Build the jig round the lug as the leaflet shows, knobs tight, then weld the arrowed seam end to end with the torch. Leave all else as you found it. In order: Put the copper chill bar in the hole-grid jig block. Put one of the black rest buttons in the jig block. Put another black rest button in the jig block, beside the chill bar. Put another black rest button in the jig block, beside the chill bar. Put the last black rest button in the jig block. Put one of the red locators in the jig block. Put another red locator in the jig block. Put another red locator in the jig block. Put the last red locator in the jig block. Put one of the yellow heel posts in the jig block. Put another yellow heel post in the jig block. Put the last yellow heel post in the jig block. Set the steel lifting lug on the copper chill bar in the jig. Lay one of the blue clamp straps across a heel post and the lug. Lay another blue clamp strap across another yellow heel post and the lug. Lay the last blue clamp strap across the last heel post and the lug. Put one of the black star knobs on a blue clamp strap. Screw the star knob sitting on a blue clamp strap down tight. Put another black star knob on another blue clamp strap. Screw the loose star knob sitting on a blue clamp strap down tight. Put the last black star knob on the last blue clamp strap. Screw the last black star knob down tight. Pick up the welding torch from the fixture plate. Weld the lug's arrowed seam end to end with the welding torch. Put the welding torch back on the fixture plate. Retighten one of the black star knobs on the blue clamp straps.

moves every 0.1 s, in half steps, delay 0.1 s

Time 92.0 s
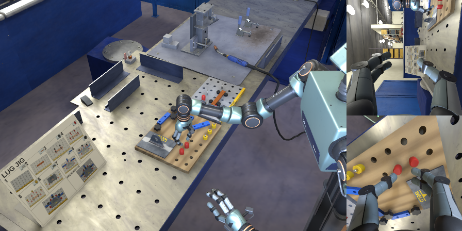C542 R501803532500600501417500444030t500476645i512523646m488523646e580758530 L526757420436498577495600498055t500537645i512465646m488465646e640759354

R495520475
hold
hold
hold
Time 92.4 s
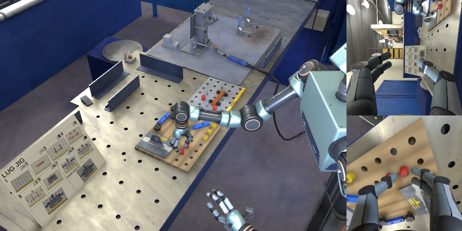C542 R500805529500600500417500444030t500476645i512523646m488523646e579757528 L526757420436498577495600498055t500537645i512465646m488465646e640759354

hold
hold
R502498502
R501498504
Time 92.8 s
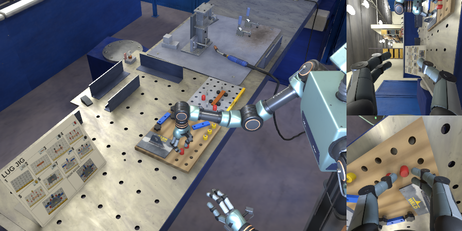C542 R500806529500600500417500444030t500476645i512523646m488523646e579757528 L526757420436498577495600498055t500537645i512465646m488465646e640759354

hold
hold
R504498503
hold
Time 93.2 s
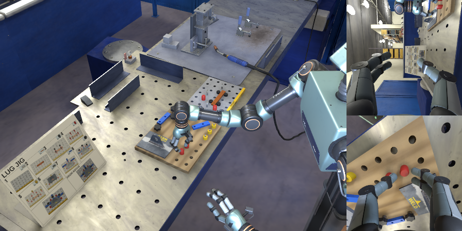C542 R500805529500600500417500444030t500476645i512523646m488523646e579757528 L526757420436498577495600498055t500537645i512465646m488465646e640759354

R504502501
R502508500
R502514500
R504518503
